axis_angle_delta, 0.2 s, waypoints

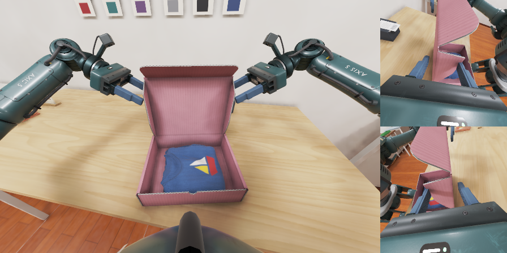R 486 -136 1029, -12 87 -48, 99 13 -1, 68. L 477 139 1028, -11 -87 -48, -99 11 3, 68. Base. Head 0 38. Camera 116 0 1189, 79 0 -62, 0 -100 0

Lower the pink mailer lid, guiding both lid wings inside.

right position: 0.0 0.6 0.0; rotation: 0.21 0.06 0.98 8.2; gripper: 6.8
left position: 0.0 -0.7 0.0; rotation: -0.22 0.06 -0.97 7.9; gripper: 6.6
base: 0.0 0.0 0.0
head: 0.0 0.2
